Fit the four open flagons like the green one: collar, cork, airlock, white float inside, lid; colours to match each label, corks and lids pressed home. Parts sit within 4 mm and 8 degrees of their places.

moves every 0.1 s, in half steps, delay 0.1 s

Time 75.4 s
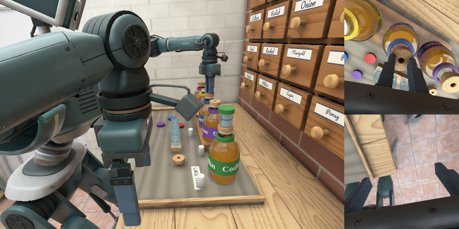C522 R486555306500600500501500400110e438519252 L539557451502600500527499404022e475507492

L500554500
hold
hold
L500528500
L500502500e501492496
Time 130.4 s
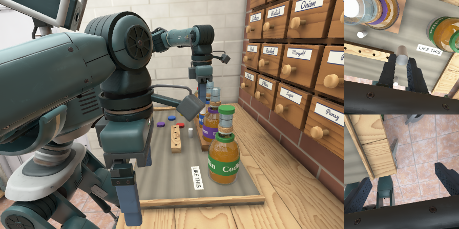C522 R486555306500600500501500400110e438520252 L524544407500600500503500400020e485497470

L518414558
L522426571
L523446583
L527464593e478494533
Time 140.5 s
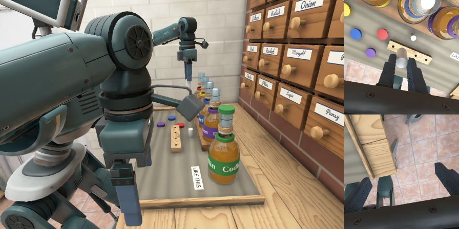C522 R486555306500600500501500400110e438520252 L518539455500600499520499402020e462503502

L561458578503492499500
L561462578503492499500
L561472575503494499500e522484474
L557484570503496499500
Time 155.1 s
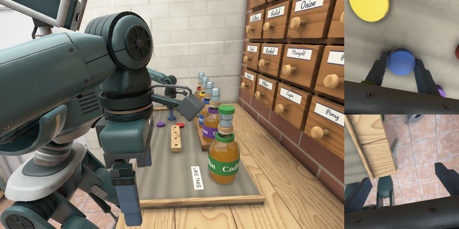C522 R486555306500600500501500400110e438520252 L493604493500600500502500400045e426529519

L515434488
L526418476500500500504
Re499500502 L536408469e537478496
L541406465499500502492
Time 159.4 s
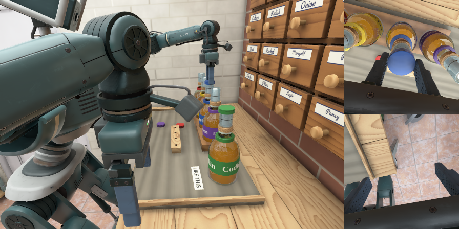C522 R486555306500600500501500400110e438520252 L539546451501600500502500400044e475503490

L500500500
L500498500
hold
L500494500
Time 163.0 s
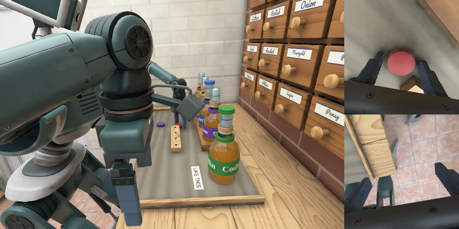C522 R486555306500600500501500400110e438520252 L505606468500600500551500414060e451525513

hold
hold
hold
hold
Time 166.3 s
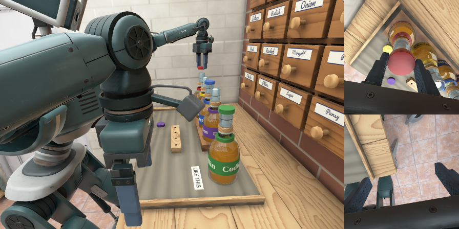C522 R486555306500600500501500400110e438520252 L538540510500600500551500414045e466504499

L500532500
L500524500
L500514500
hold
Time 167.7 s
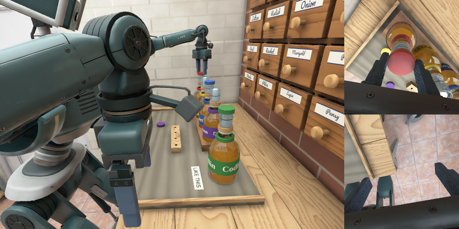C522 R486555306500600501501501400110e438520252 L538546510501600501551500414045e465507501

L500502500498500503512
L500500500
L500496500500500500500
hold
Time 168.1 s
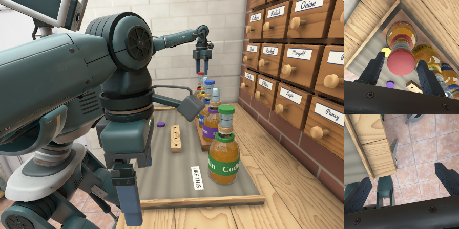C522 R486555306500600500501500400110e438520252 L538546510500600500551500414057e465507501

L500496500
L500480500
L493462500500502500500
L472464498500510500503
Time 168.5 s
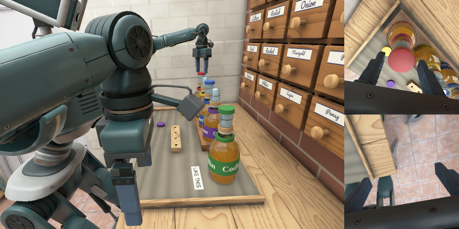C522 R486555306500600500501500400110e438520252 L538542510500600500551500414057e465505500

L449484497500518500500
L433526496499526502500
L430566496499530502500
L439592497499526502500
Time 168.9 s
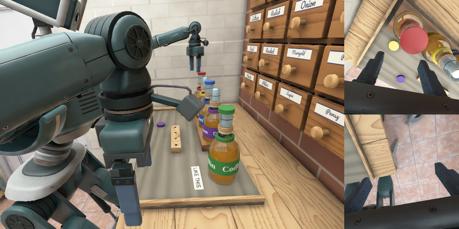C522 R486555306500600500501500400110e438520252 L523548509500600501533500405060e452510510

L451602498499520502500
L462606496499516502500
L469608496500514500500e462534517
L475608498500510500500e471526511
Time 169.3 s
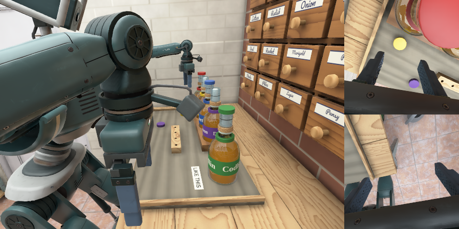C522 R486555306500600500501500400110e438520252 L516568509500600501523501403060e442519516

L479608498498508499500e480524508
L484606499e489524505
L487598498500502500500e496518502
L492572497e503510499
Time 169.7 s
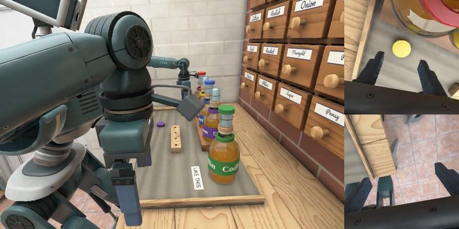C522 R486555306500600500501500400110e438520252 L513591508500600500519500402060e439524517

L497542498
L500518500
L500506500
hold
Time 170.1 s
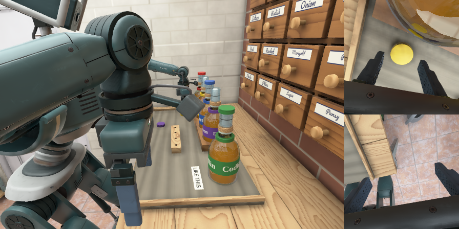C522 R486555306500600500501500400110e438520252 L512596508500600500519500402060e440524517

L500500500
L500502500
L498514499
L497526498
L496532499
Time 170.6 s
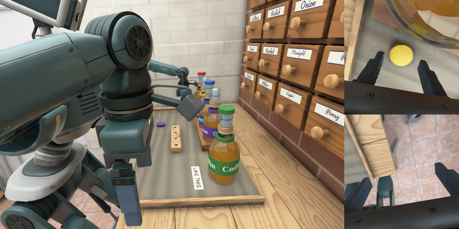C522 R486555306500600500501500400110e438520252 L512599508500600500519500402060e440525517

L499532502
L500528500500502500500
L500520500
L500510500
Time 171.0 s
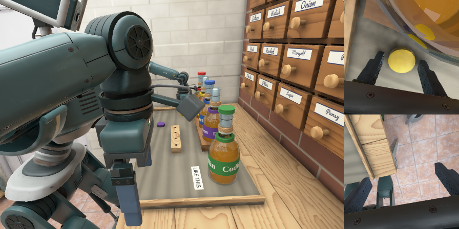C522 R486555306500600500501500400110e438520252 L512605508500600500519500402060e441526516

hold
hold
L500500500500500500482
hold
hold
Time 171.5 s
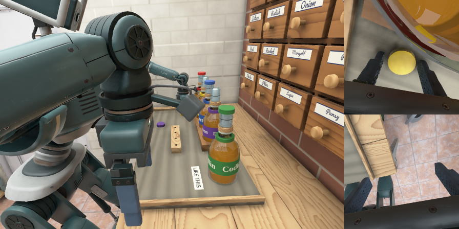C522 R486555306500600500501500400110e438520252 L512605508500600500518500402046e441526516

hold
hold
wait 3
L501480498
L501456498
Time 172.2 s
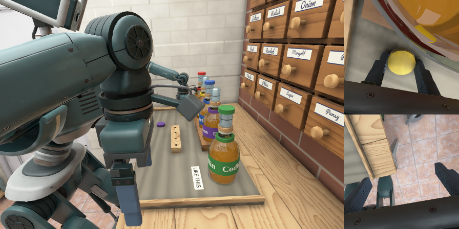C522 R486555306500600500501500400110e438520252 L512604508500600500518500402045e441526516

L502428497
L504410498500498500506
L507398493
L512394489499500502504
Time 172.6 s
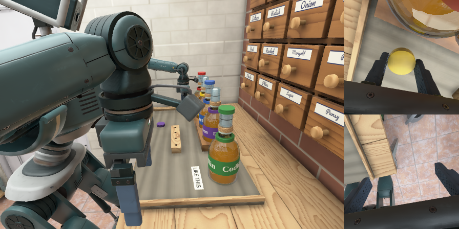C522 R486555306500600500501500400110e438520252 L513583507500600500519500402045e438523517

L517392485e514468493
L521394480500500500492
L526394476
L531398472500498500490
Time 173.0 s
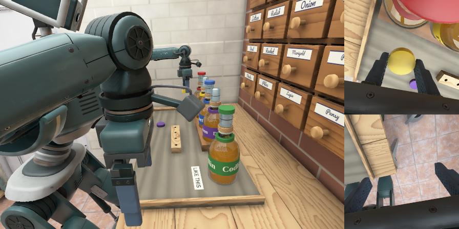C522 R486555306500600500501500400110e438520252 L517560502500600500519500402045e443517515

L538402465
L542408459
L550414452
L556422446
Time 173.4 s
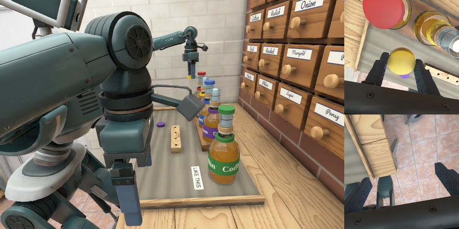C522 R486555306500600500501500400110e438520252 L525543494500600500519500402045e454508508

L561440442
L562458440
L549482453e545476455
L530498470
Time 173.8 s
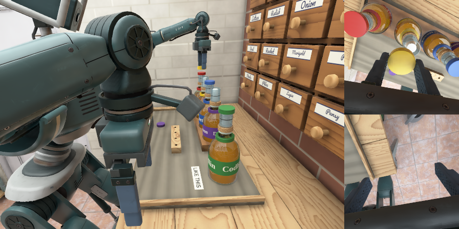C522 R486555306500600500501500400110e438520252 L537533483499600500519500402045e467501497

L513502487
hold
hold
hold
L498522499
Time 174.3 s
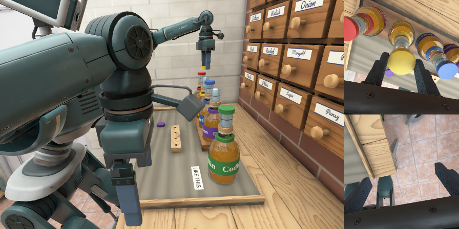C522 R486555306500600500501500400110e438520252 L539534481500600500519500402045e468500495

L497542498
L497546501
L499540502
L498532499
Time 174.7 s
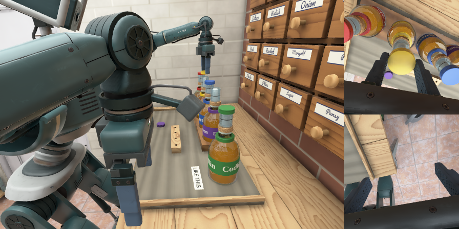C522 R486555306500600500501500400110e438520252 L538541481500600500519500402045e467504498

L500524500
L500514500
L500504500
hold
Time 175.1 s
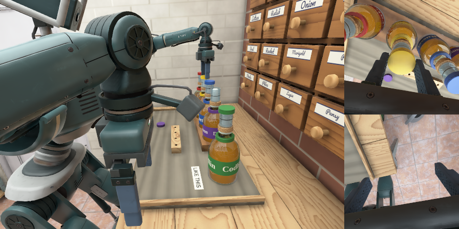C522 R486555306500600500501500400110e438520252 L538545481500600500519500402045e467505499

hold
L500512500
L500522500
L500528500
L500534500
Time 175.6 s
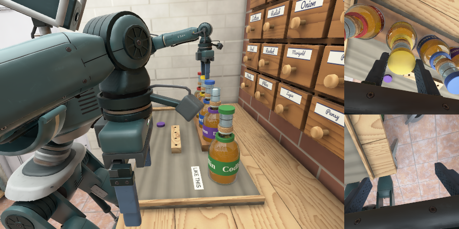C522 R486555306500600500501500400110e438520252 L538545481501600500519500402045e467505499

hold
hold
hold
L500516500
L500504500499502504512
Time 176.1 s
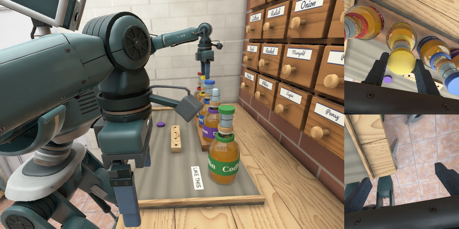C522 R486555306500600500501500400110e438520252 L538545481501600501519500402045e467506499

L500500500
hold
L498496499
L500496500
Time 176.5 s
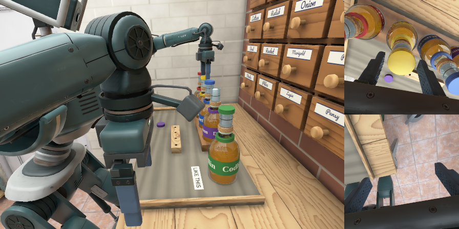C522 R486555306500600500501500400110e438520252 L538545481500600501518501402057e467506499

L500482500
L494472498
L475486495
L453514495498502499500
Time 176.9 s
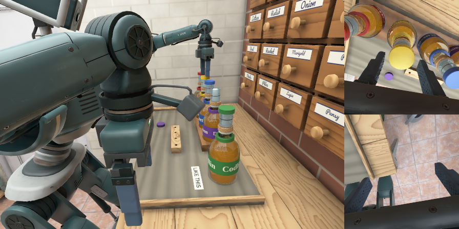C522 R486555306500600500501500400110e438520252 L536542480500600501518501402057e466504500

L435546492498504499500e445520545
L425568490499506502503e440526546
L420578489499508502500
L420582489499508502500
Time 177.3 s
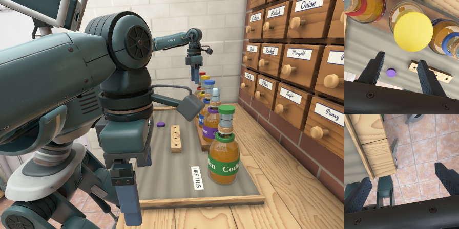C522 R486555306500600500501500400110e438520252 L521555479500600500514500401060e453510510

L420582489499508502500
L421582488500508500500
L423580489500508500500
L422580491499508502500
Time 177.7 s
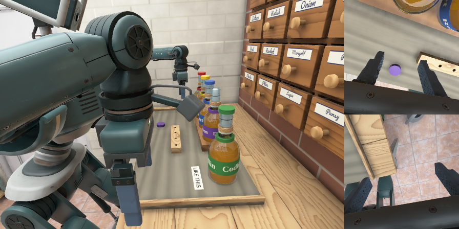C522 R486555306500600500501500400110e438520252 L504572477501600501509501400060e440520516

L422580491499508502500
L420580489499508502500
L420576489500506500500
L426568491500506500500
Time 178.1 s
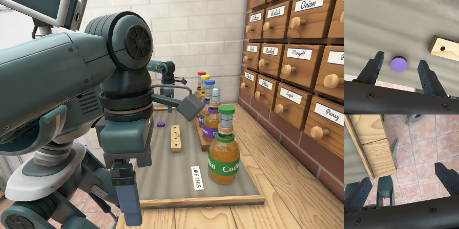C522 R486555306500600500501500400110e438520252 L485591475500600501503501400060e427527519

L443548491
L465528495
L482514498
hold
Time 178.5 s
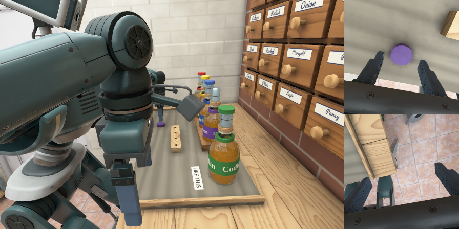C522 R486555306500600500501500400110e438520252 L478597474500600500502500400060e420529520

hold
hold
L500514500500502500500
L498528499
L498534499
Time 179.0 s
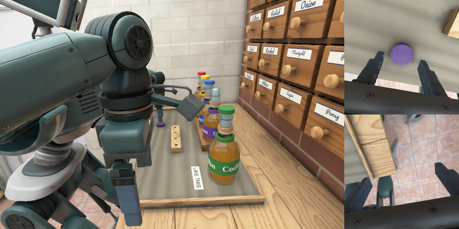C522 R486555306500600500501500400110e438520252 L478600474500600500501500400060e421529520

L498532499
L500526500
L500520500
L500512500
